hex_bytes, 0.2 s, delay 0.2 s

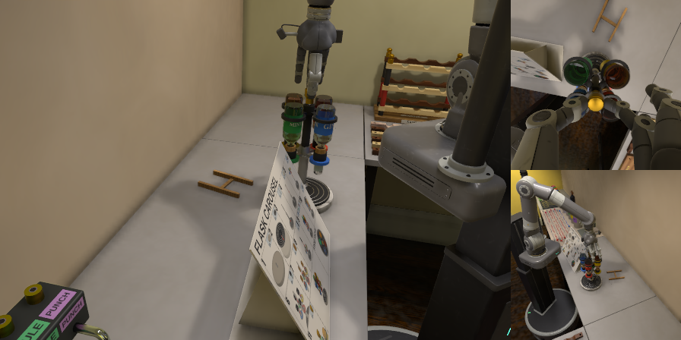R 161 306 1066, 0 100 2, 5 -2 100, 24, tips 0 -25 175, 30 94 176, 0 22 177, -30 95 176. Base. Camera 660, 2 47 88, 100 -3 0

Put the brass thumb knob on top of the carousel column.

8007FD8048107EFCB8F12800800800800800800800800800800800800800800800
